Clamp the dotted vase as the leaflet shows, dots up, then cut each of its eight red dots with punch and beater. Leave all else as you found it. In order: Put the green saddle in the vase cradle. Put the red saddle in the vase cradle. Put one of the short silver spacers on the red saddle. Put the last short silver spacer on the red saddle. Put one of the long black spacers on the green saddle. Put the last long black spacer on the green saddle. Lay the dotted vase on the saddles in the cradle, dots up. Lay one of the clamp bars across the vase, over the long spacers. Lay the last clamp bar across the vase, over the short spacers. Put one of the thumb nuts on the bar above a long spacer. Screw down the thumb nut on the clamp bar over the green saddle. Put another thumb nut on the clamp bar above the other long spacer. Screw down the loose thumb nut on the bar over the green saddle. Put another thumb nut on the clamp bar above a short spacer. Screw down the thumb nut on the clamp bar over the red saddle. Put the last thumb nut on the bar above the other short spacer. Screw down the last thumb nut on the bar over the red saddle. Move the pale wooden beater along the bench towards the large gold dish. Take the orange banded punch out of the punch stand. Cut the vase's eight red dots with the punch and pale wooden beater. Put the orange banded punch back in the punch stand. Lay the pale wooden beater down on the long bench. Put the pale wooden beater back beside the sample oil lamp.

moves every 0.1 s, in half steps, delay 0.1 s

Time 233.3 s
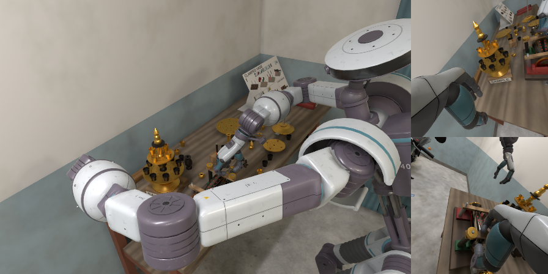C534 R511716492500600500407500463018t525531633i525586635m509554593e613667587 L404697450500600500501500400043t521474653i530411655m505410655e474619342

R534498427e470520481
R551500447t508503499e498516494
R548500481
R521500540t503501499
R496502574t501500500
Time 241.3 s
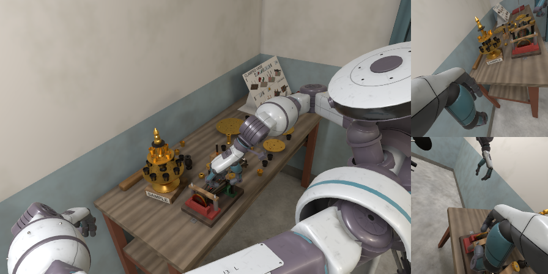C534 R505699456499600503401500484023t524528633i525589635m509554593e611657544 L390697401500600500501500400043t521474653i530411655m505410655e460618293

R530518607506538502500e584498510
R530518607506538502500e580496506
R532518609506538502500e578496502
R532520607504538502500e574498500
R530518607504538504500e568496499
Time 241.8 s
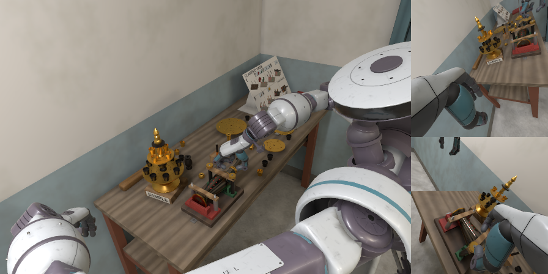C534 R514704487500600507402498522023t524528633i525589635m509554593e634656546 L390697400500600500501500400043t521474653i530411655m505410655e460618293

R530520607504538504500e564498497
R532520607504538504500e560496495
R532520607504540504500e552496493
R534520607504540504500e546496493
R532520607502538504500e542496493
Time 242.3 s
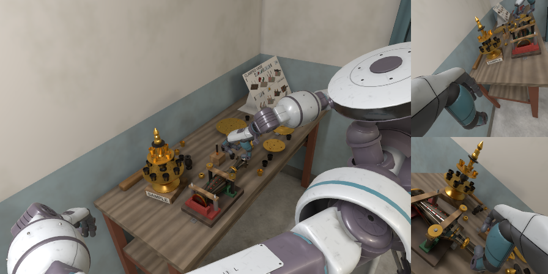C534 R523709516499600510416494555023t524528633i525589635m509554593e651655545 L390697400500600500501500400043t521474653i530411655m505410655e460619293

R532522607502538502500e534500493
R532520607502538502500e530498493
R534520605502540504500e528496495
R534518607502540504500
R534520605502538504500
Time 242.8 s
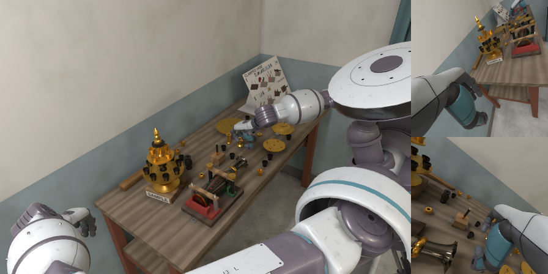C534 R532714545500599511441491580023t524528633i525589635m509554593e661654544 L390697400500600500501500400043t521474653i530411655m505410655e460618293

R534520605502538504500
R536520605502538504500e508500498
R536520607500538504500e502498500
R536520607500538504500e496502500
R536520605500540502500e492508500
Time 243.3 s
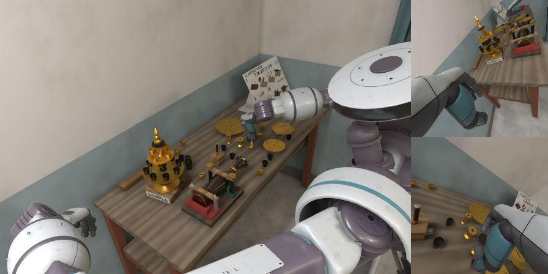C534 R540719570500599511470490595023t524528633i525589635m509554593e664654543 L390697400500600500501500400043t521474653i530411655m505410655e460619293

R536520603500538502500e486508502
R536522603500538502500e484510502
R538520605500538502500e476508505
R538518607498538504500
R538520605498538502500
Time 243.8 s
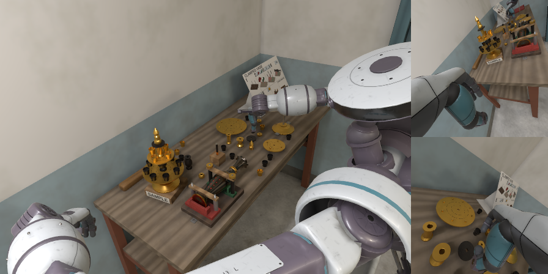C534 R551725601501600509509491599023t524528633i525589635m509554593e661656543 L390697400500600500501500400043t521474653i530411655m505410655e460619293

R540520603498538502500
R538520603498538502500e454512505
R540522605498538502500e444508507
R540522603498536500500
R540522595498534500500
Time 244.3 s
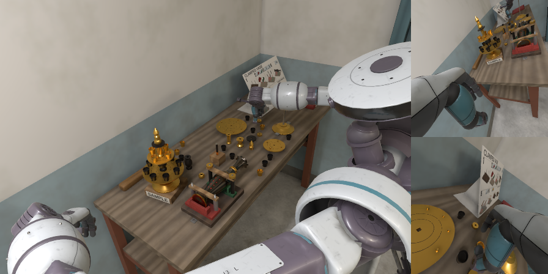C534 R562731629501600504543496590023t524528633i525589635m509554593e650659545 L390697400500600500501500400043t521474653i530411655m505410655e460618293

R534522583500530500500
R523526558500522500500
R511526530500512498500
R502516510502504498500
hold
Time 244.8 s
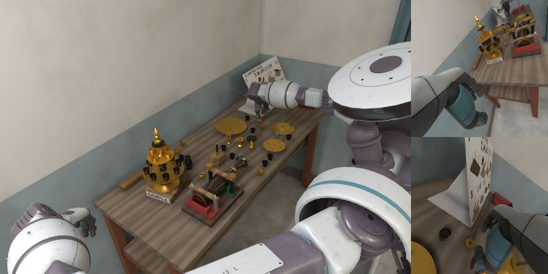C534 R570737647502600501563498578023t524528633i525589635m509554593e634663545 L390697400500600500501500400043t521474653i530411655m505410655e460618293

hold
hold
R492516504
R486532506
R486542504
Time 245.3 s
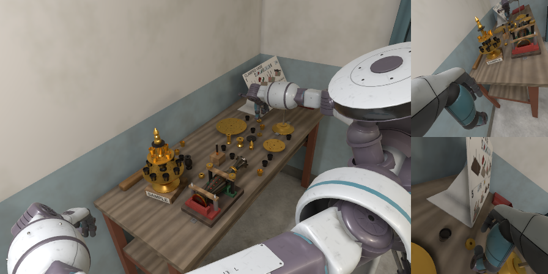C534 R570739648502600502563497578023t524528633i525589635m509554593e633664545 L390697400500600500501500400043t521474653i530411655m505410655e460618293

R492542504
R496536502
R498526500502500502500e492506498
R502514500
hold
